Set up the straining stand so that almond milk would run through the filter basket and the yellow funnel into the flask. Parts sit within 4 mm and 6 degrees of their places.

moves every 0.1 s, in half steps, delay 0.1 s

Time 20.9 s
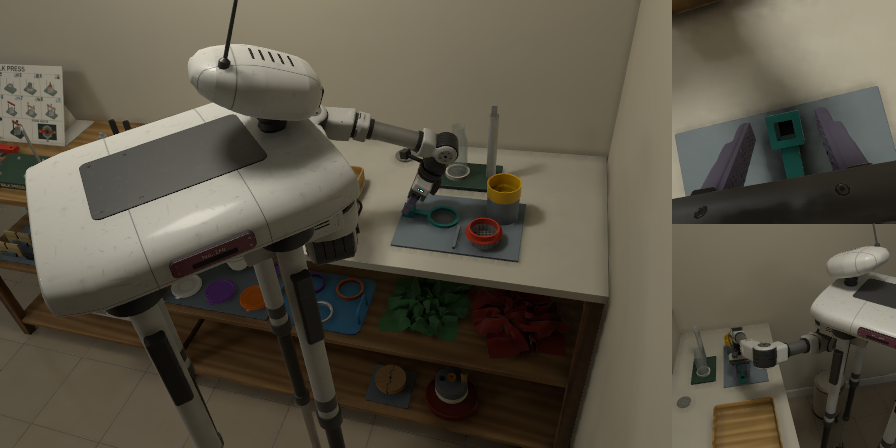C539 R519765586456588516535500594058e459683578

R496518501
hold
hold
hold
R501498501500500500460
R501498501500500500460
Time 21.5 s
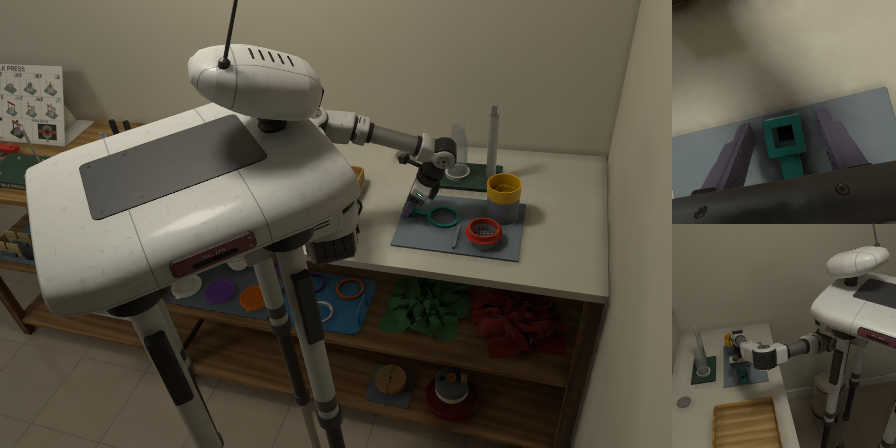C539 R518767586456588516535500594055e459684579

R500500500500500500460
R500500500500500500460
R500500500500500500466
hold
R500488500
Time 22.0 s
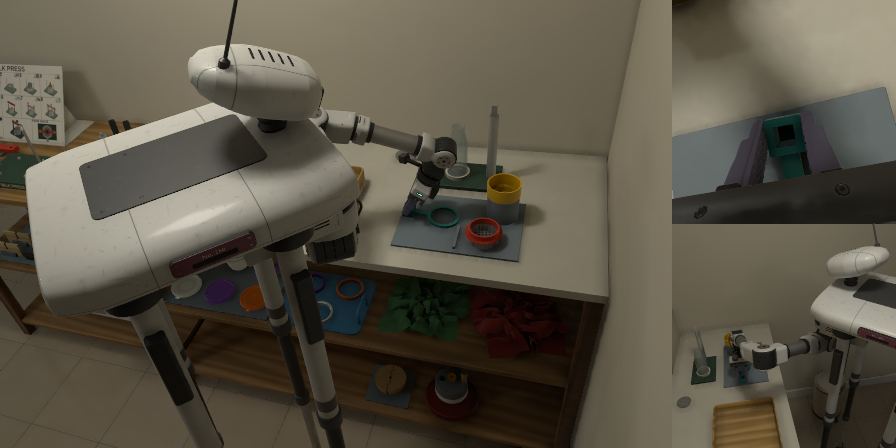C539 R518767586456588516535500594031e459684579

R500464500500502500500
R507448504500510500500
R517448511500524500500
R526456517500534500500
R528462520500540500500
